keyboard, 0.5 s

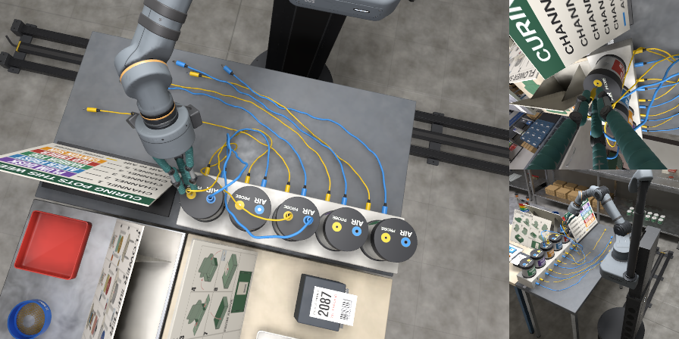R -126 804 130, 12 87 -48, -18 50 85, 15. Base. Camera 1058, 3 98 20, 100 -3 0

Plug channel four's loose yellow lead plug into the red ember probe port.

> f11 s2 x15
